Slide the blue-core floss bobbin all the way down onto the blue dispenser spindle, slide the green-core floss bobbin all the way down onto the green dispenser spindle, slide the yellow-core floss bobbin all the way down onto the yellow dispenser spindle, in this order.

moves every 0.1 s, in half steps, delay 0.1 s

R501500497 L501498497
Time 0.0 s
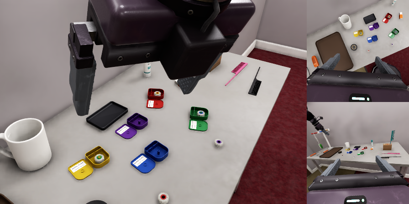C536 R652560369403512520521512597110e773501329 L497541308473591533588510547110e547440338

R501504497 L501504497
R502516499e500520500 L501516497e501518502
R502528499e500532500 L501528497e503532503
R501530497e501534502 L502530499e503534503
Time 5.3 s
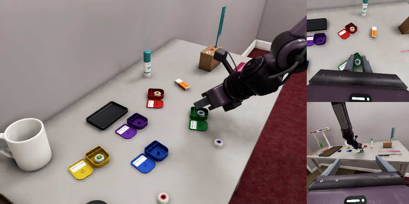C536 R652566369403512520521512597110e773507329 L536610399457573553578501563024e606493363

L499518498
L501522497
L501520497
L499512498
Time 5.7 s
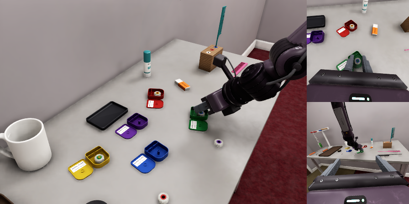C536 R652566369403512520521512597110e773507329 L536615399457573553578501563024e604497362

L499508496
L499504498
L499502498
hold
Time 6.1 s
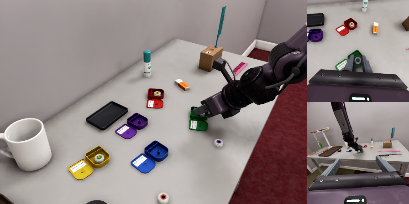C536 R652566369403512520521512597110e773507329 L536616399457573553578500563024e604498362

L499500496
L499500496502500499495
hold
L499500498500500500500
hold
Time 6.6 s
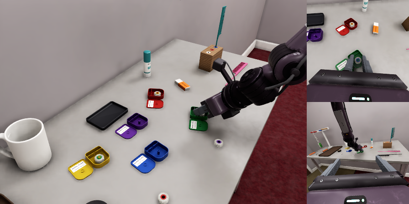C536 R652566369403512520521512597110e773507329 L536617399457573553578500563024e604498361

hold
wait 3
L499498498
L499496498500500500503
hold
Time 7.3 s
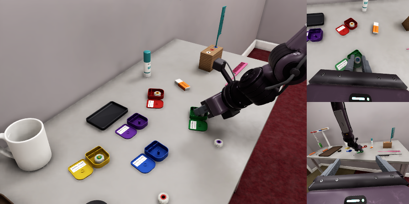C536 R652566369403512520521512597110e773507329 L536616399457573553578500563021e604498362

hold
L497498499
L496498499
hold
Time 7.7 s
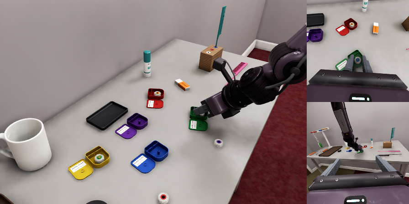C536 R652566369403512520521512597110e773507329 L536616399457573553578500563024e604498362

L497502499
hold
L499502496
hold
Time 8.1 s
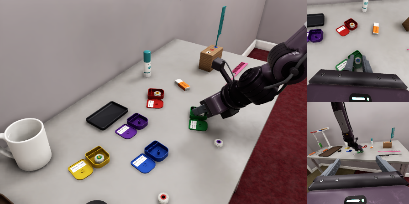C536 R652566369403512520521512597110e773507329 L535616399457573553578500563024e603498361

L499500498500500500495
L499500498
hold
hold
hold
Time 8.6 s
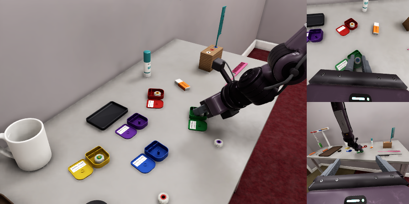C536 R652566369403512520521512597110e773507329 L535617399457573553578501563021e604498361

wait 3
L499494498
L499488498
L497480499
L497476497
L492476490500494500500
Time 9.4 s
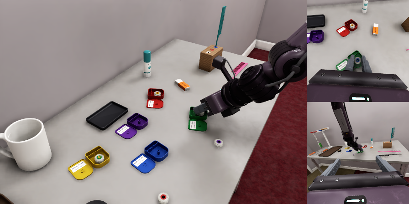C536 R652566369403512520521512597110e773507329 L535614399457573553578501563021e605495362

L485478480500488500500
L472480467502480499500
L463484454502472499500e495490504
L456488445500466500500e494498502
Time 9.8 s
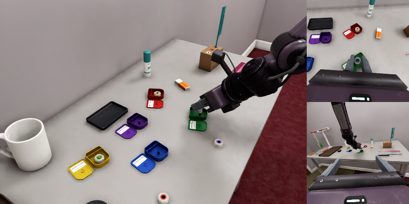C536 R652566369403512520521512597110e773507329 L532610395453573549572500569019e605492363

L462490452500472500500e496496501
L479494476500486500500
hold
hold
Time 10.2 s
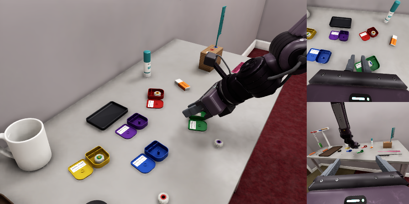C536 R652566369403512520521512597110e774507329 L525608386444573539558500582019e604492363

L499500498500500500505
L500500500497504499500
L503500501492510496500
L504500505488518496500
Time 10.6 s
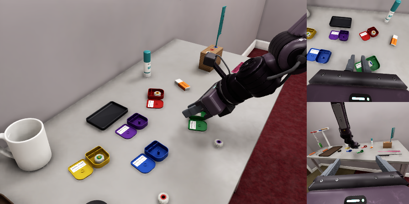C536 R652566369403512520521512597110e774507329 L525608386445574539559501581019e604492363

L505502509485524493500
L508504510482528491500
L508504510480528492500
L509504508480528492500
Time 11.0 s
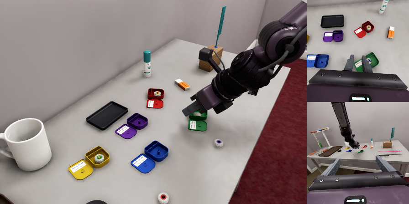C536 R652566369403512520521512597110e774507329 L526609389457582539574507567024e604491363

L507502508480530492500
L507502508480530490500
L507504508480528490500
L508504510480528492500
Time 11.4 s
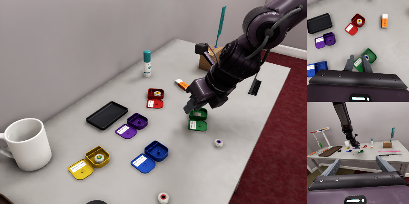C536 R652566369403512520521512597110e774507329 L528609391469589534586510551024e602492363

L510504509482528491500
L509504508482528491500
L507504508480528492500
L510504509480528490500
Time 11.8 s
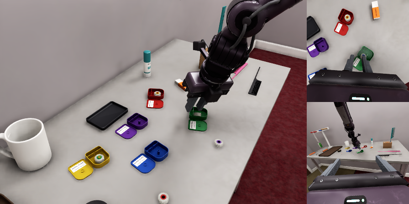C536 R652566369403512520521512597110e774507329 L530611393481595526595511529024e598495363

L509504508480528490500
L508504506480528492500
L509502508480528492500
L509502508482528491500
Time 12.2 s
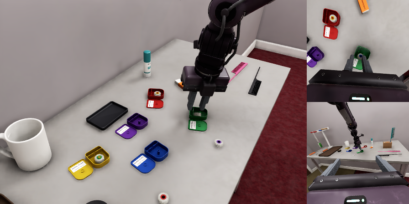C536 R652566369403512520521512597110e774507329 L532612396493599512600506504024e590498362

L508502506483526493500
L506502504487520494500
L504502501492512494500
L503500497495506498500
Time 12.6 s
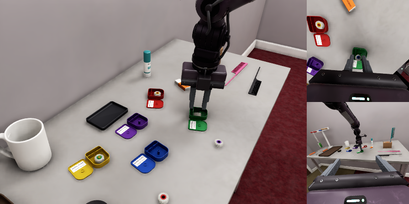C536 R652566369403512520521512597110e774507329 L534613397500600501599501486024e583501359

L502498499
hold
hold
hold
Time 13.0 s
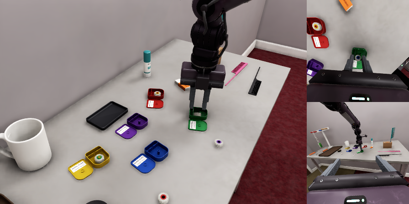C536 R652566369403512520521512597110e774507329 L534613397500600500599500484024e582501359

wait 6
L501498497
hold
hold
L503500497
L503504497
L503506497
L501508497
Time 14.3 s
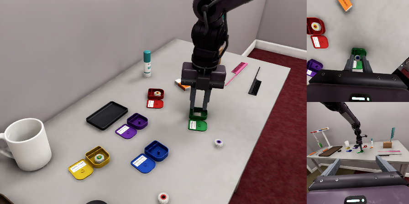C536 R652566369403512520521512597110e774507329 L534613398500600500599500484024e582501359

L501508497
L501508496
L499508496
L499508498
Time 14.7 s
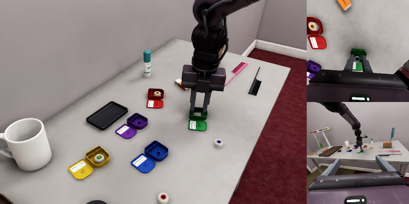C536 R652566369403512520521512597110e774507329 L535615398500600500599500484024e581503359

L499506498
L501502497
L501500497
hold
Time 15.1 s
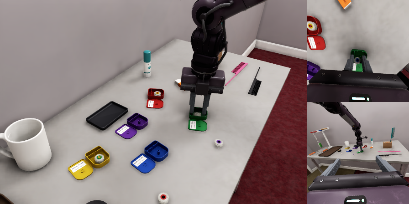C536 R652566369403512520521512597110e774507329 L534617398500600500599500484024e580504358

hold
L501500497500500500495
hold
hold
hold
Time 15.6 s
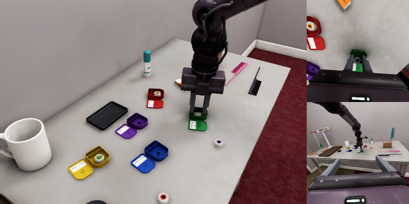C536 R652566369403512520521512597110e774507329 L535617398500600500599500484024e580504358

hold
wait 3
L499494496
L498490494
L499484496
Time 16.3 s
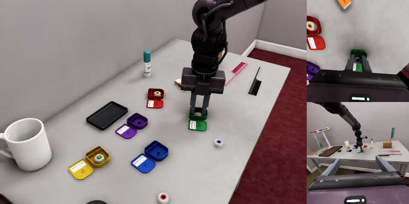C536 R652566369403512520521512597110e774507329 L534617397500600500599500484021e581503358

L501480497
L501478497
L501478496502500499500
L494478489506498500500
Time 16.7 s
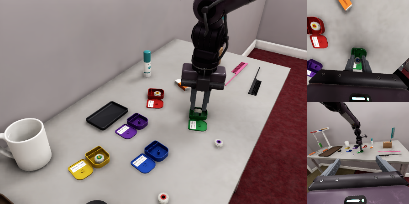C536 R652566369403512520521512597110e774507329 L534613397500600500599500484021e584501360

L485480482511496501500
L476484468519494500500e513484508
L466486457527492499500
L462488450531490498500
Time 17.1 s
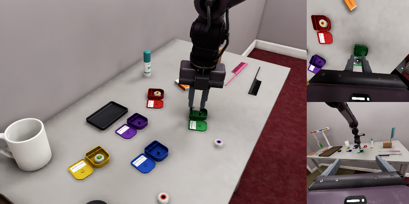C536 R652566369403512520521512597110e774507329 L530609392500599511599502488021e587497362

L460490450532490500500
L457492449532490500500
L459494449534490499500
L459498449534490499500
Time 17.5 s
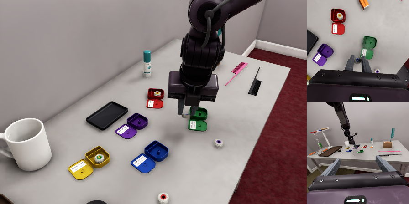C536 R652566368403512520521512597110e774507329 L523607383499595532600503495021e584497361

L461502448531490498500
L461504448531490498500
L461504448534490499500
L462506450534490499500
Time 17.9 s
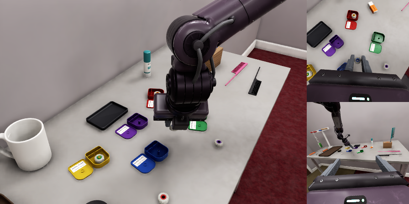C536 R652566369403512520521512597110e774507329 L514607372496584554600502504021e573502356

L463508454529490498500
L472512463523492499500
L483514476515496501500
L494514487509498501500
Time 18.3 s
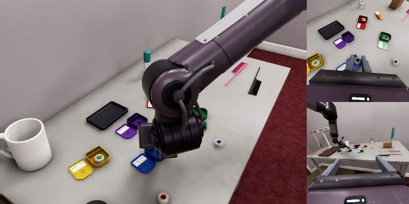C536 R652566368403513520521512597110e774507329 L506609362492571570599500511021e562511346

L499510496
L502506499
L501502497
hold
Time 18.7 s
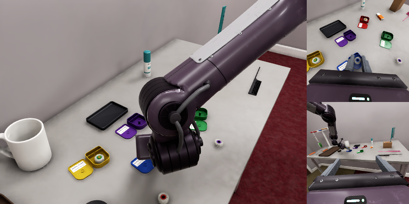C536 R652566369403512520521512597110e774507329 L505612361491568573599500512021e560514343

hold
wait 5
L502500499
hold
L504500499
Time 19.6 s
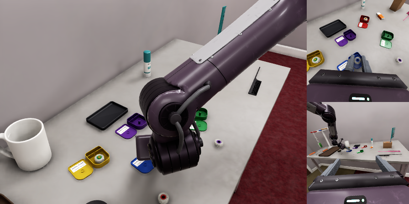C536 R652566369403512520521512597110e774507329 L505613361491568573599500512021e560514343

L504502499
L502504499
L501506497
L501508497
